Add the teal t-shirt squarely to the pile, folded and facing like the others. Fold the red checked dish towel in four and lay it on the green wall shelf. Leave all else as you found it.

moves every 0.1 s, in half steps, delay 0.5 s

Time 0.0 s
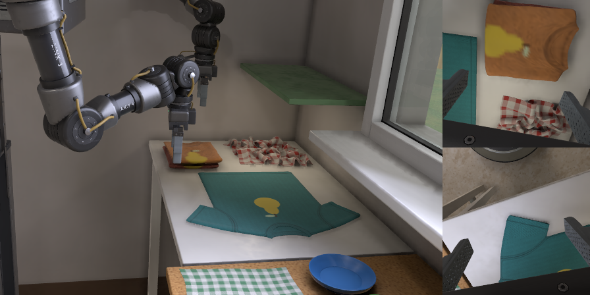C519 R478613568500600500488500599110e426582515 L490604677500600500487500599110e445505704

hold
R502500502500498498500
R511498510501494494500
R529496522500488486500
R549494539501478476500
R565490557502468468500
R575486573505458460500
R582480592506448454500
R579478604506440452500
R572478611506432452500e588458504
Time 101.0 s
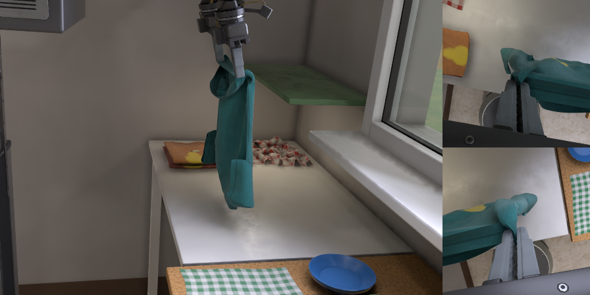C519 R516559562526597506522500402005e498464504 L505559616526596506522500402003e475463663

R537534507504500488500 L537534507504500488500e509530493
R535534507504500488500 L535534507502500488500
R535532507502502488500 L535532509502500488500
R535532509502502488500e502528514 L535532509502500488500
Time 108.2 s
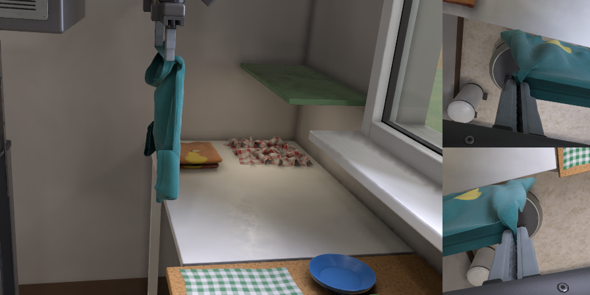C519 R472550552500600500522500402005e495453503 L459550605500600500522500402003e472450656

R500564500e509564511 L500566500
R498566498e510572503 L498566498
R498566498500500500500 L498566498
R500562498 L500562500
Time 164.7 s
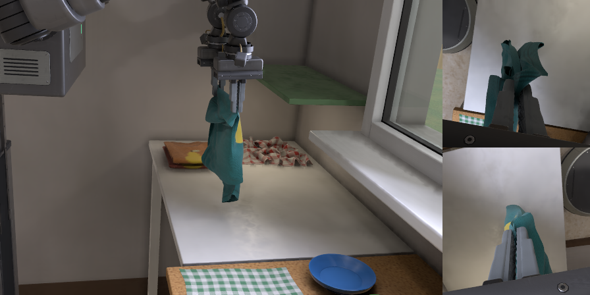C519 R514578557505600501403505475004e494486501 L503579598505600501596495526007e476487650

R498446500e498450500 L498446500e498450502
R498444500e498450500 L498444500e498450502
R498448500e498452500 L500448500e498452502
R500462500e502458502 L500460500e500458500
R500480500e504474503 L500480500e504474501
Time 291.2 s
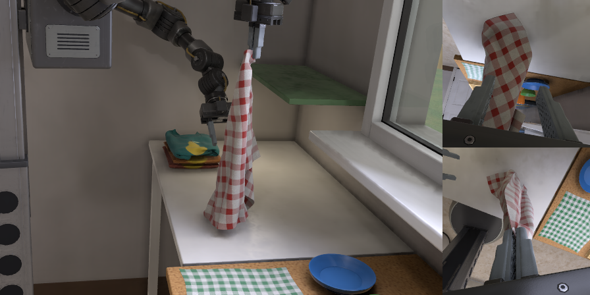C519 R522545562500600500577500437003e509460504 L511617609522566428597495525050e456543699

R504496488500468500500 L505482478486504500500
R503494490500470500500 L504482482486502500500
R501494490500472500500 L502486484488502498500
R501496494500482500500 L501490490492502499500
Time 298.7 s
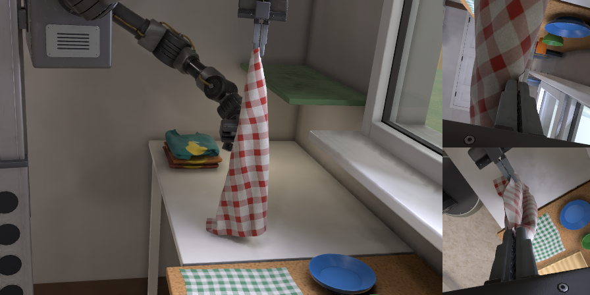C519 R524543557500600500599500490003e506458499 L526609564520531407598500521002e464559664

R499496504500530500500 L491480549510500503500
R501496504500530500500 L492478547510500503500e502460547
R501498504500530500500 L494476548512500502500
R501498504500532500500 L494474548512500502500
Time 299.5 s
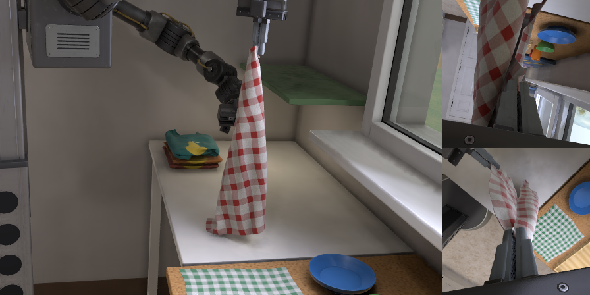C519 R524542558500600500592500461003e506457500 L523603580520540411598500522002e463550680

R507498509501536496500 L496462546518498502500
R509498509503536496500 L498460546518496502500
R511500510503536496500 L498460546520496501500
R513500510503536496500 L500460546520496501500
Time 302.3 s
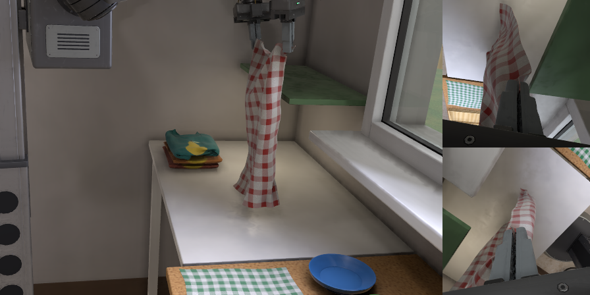C519 R545542574511599503451508413003e512460517 L530550640518594473596489524002e461476688

hold
R500500500
hold
hold
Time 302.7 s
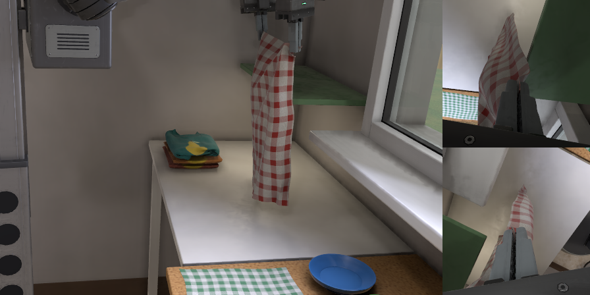C519 R550542577513599502436511424003e513462522 L535543646517597483596487524002e463470677

hold
hold
hold
hold
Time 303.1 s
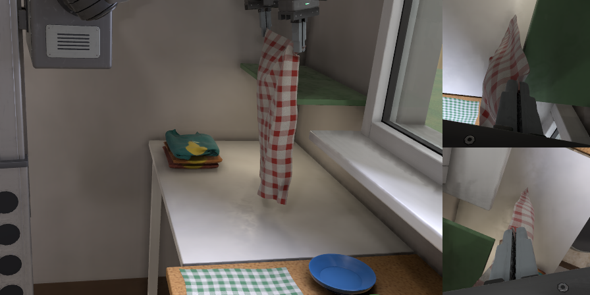C519 R552542578514599503433511427003e513462522 L537542647517598486596487523002e464470675

hold
hold
hold
hold
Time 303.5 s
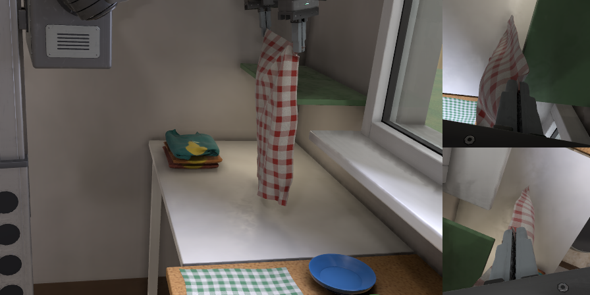C519 R551542578514599503433511427003e513462523 L537542647517598486596487523002e464470675

hold
hold
hold
hold
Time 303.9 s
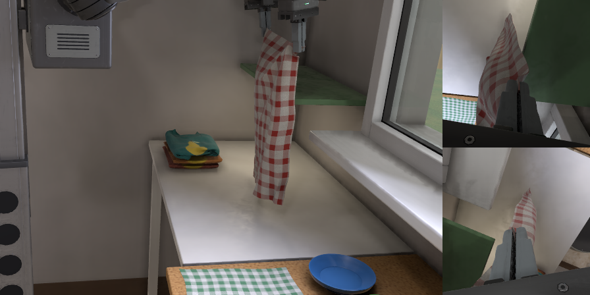C519 R551542578514599503433511427003e513462522 L537542647517598486596487523002e464470675

hold
hold
hold
hold
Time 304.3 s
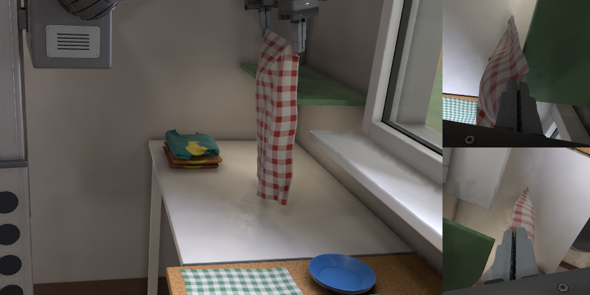C519 R551542578514599503433511427003e513462522 L537542647517598486596487523002e464470675

hold
hold
hold
hold
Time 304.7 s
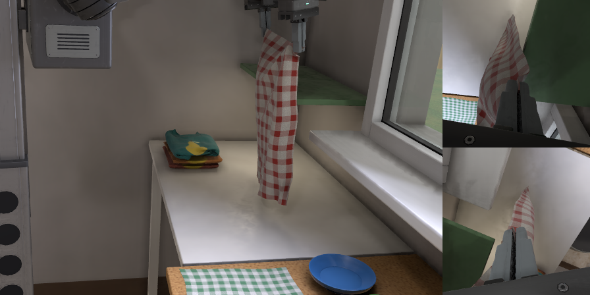C519 R551542578514599503433511427003e513462522 L537542647517598486596487523002e464470675

hold
hold
hold
hold
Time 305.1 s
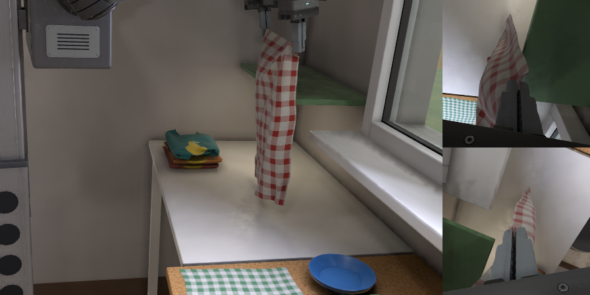C519 R551542578514599503433511427003e513462522 L537542647517598486596487523002e464470675

hold
hold
hold
hold
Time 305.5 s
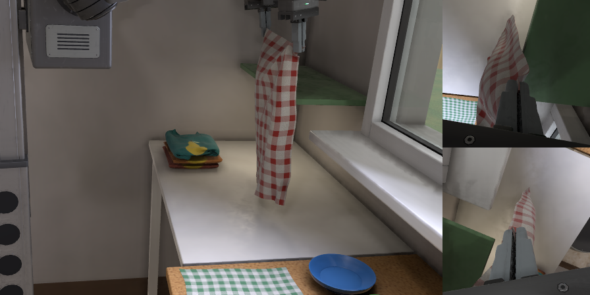C519 R551542578514599503433511427003e513462522 L537542647517598486596487523002e464470675

R502500498502510502500 L502500502
R504500499502522502500 L503500505498500500500
R506500497503532505500 L505500505494500501500
R506500497503534505500e501500506 L505500507494500501500
R508498497503536505500 L505500509494502503500
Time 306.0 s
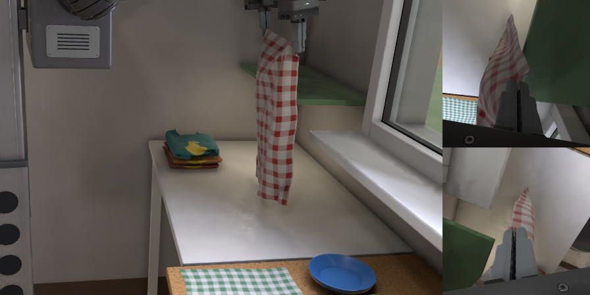C519 R551542578514599503433511427003e513462522 L537542647517598486596487523002e464470675

R508498497502538502500e494490511 L505500507494502501500
R507498495503540505500e497494510 L505498507494500501500
R506498497503538505500 L505498507494500501500
R506500497503536505500 L507498507494500503500
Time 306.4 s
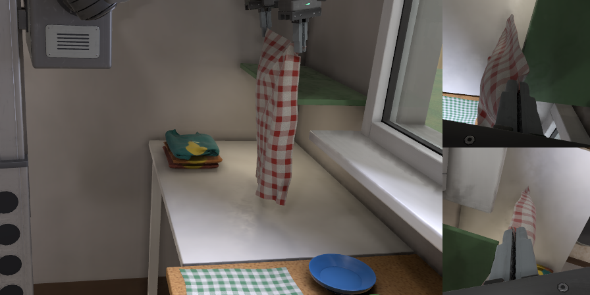C519 R552542578512599502422511438003e514463523 L537542648516597484596488524002e464470676

R508500497503536505500 L507500505494502503500
R509500495503534505500 L505500505
R506500497502528502500e499498506 L503500505496500501500
R502500498500518502500 L501500504
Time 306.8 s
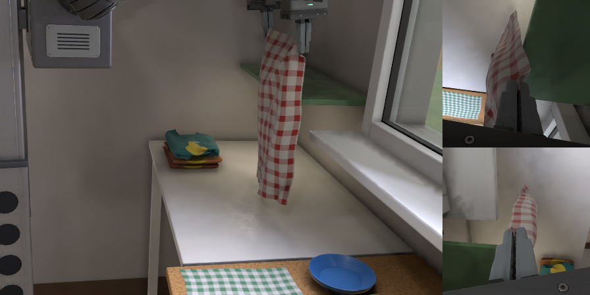C519 R554542577510599501410510458003e513462525 L538542649515597480597490523002e465471676

L500500502498500500500
hold
hold
L500498500
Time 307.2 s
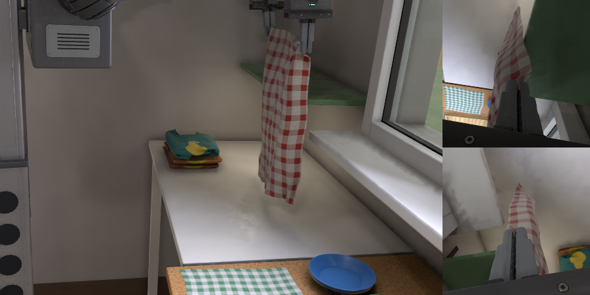C519 R556542576507600502402507484003e514464525 L540542651513596476597493523002e466473674

hold
hold
hold
hold
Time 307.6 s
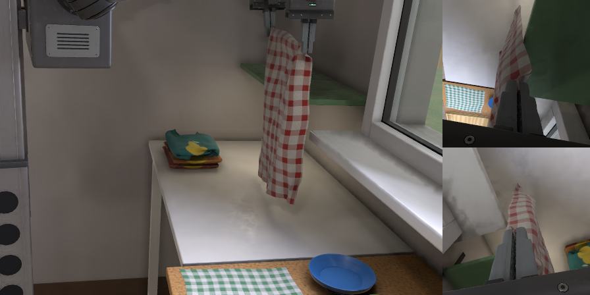C519 R556542576506600501401507489003e514463526 L540542651513596475597493523002e466473674

L500500500
hold
hold
hold
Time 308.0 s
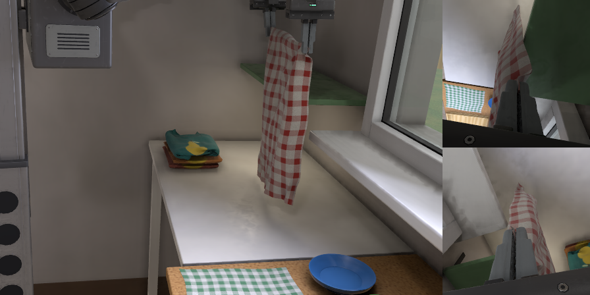C519 R556542576506600501401506489003e514463526 L540542651513596475597493523002e466473674

hold
hold
hold
hold
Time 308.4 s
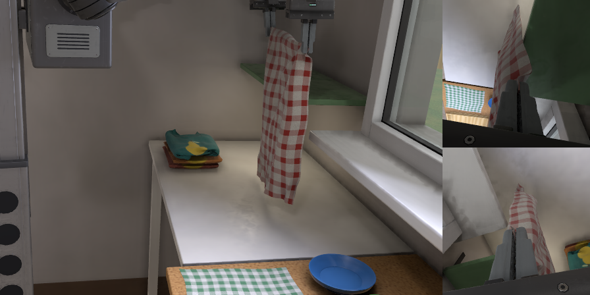C519 R556542576506600501401506489003e514463526 L540542651513596475597493523002e466473674

hold
R477508491500498500500 L480508495502504500500
R456516484500494500500 L461516491504508501500
R444520480500492502500 L449520487
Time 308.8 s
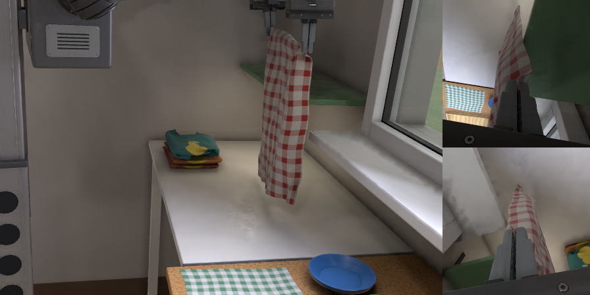C519 R556542576506600501401507489003e514463526 L540542651513596475597493523002e466473674

R442518480499492504500 L446518485504504503500
R442518480499494504500 L448518485503502505500
R444520480499494506500e496500467 L449520487e484496528
R446520479499492506500 L451520487501500506500
R446520481497492506500 L449520487501500506500
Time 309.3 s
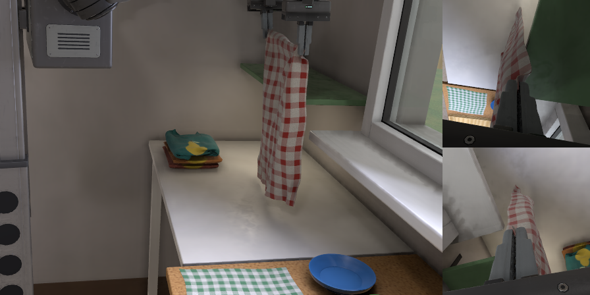C519 R551544574507600501401507487003e514464520 L535544650512596476598493520002e463473681

R446522485497496506500 L449522489501502506500
R449526487497498506500 L449524489499502506500
R451530487499500508500 L451528491499502506500
R453532490499500508500 L453530490499502508500
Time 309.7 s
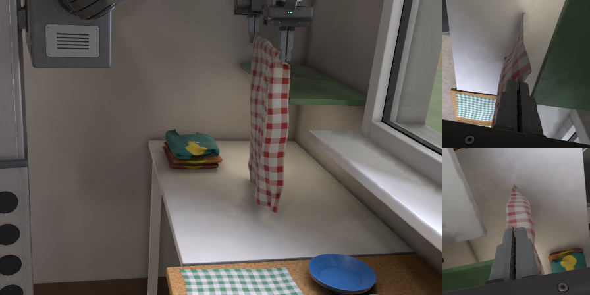C519 R540548570504600501402504482003e514464513 L525548647509597478598495519002e460472687

R451532489499500508500 L453532490499502508500
R451534487497500508500 L453534490497502508500
R453534488497500508500 L453534490497502508500
R455536490499500508500e506516499 L453534492497502508500
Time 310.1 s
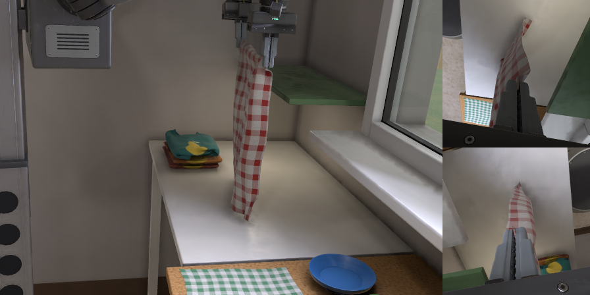C519 R530552568501600500402501479003e514466510 L516552645506597478598498518002e458474691

R457536492499500508500 L455536492499502508500
R457536490499500508500 L457536492499502508500
R457538488499500510500 L457538490499502508500e501520510
R457538488497500510500 L459538490497502508500e501520510
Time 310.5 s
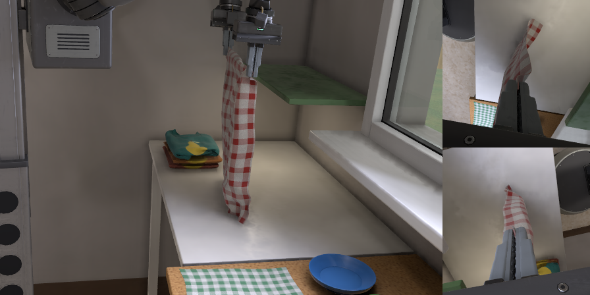C519 R521558565496600499402496479003e516470508 L507558643501597478598503517002e457478696

R459538490497500510500 L459540490497502508500
R459540492497500508500 L457540492497502510500
R459542490499500508500 L458540494499502508500
R459540490499500508500 L459540492499502508500
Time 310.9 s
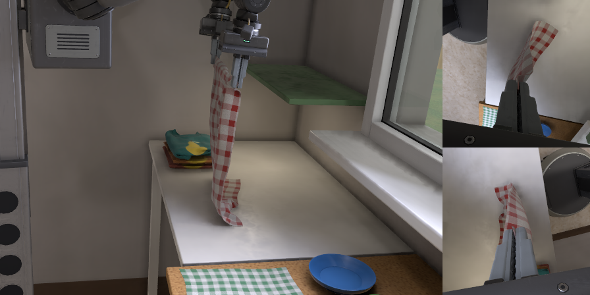C519 R512566564491600498403491479003e517473508 L498566641496597476598508516002e457483699

R459540488499500508500 L459540490499502508500
R461540491499500508500 L461540491499502508500
R459542490497500508500 L461542491497502508500
R461542491497500508500 L461542493497502508500
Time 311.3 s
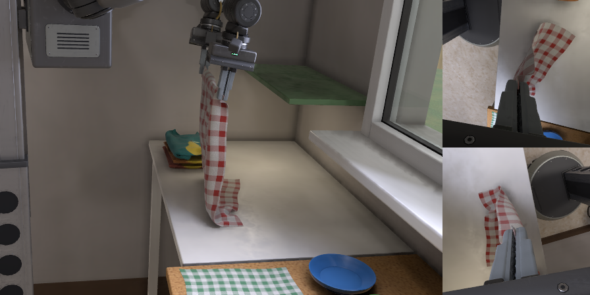C519 R504574562485599497403485479003e520479509 L490574639490596475598514514002e457487701

R461542491499500508500 L459542492497502508500
R461542491499500510500e509532509 L461540493499502508500
R461542491499500508500e508534513 L461542491499502508500
R461542491497500508500 L461542491499502508500
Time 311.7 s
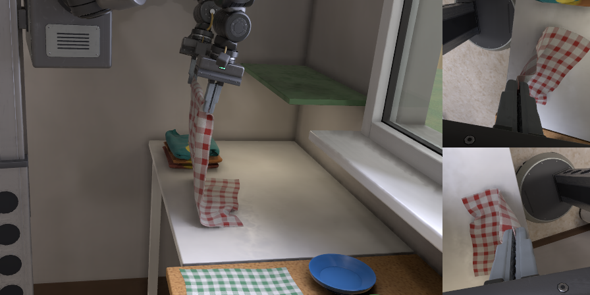C519 R495583560480598496404479479003e523488510 L481583637484595474597519513002e458496703

R461542491497500508500 L461542493499502508500
R461542491499500508500 L461542493499502508500e504534499
R463542491499500508500 L463544493497502508500e502532498
R465540491499500508500 L467540491497502508500
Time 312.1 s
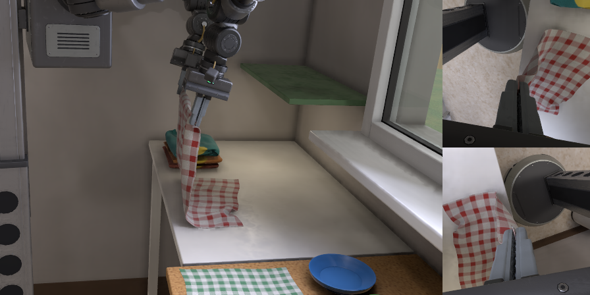C519 R488590558475597495406474479003e524493512 L474590636480594473596524511002e459501704

R476528495 L476526495
L490510499
hold
hold
